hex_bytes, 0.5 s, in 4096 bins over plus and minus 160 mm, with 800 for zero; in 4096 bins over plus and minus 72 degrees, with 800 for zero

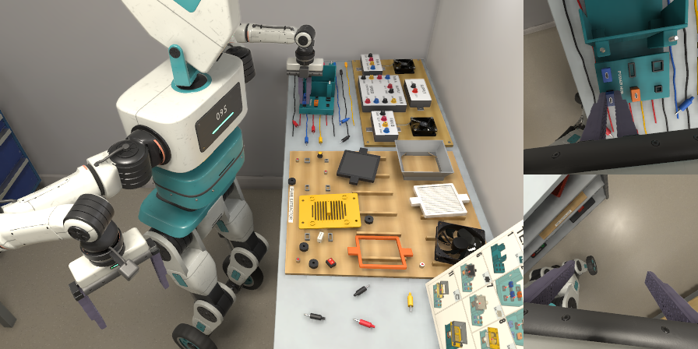R -307 764 446, 0 100 0, -79 0 -61, 128. L 108 938 1382, 0 100 0, 99 0 -16, 14. Base. Camera 993, -4 69 72, 100 6 0

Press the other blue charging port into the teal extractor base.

8008008008008008000007FD7FE8FD800800800FFF800800800
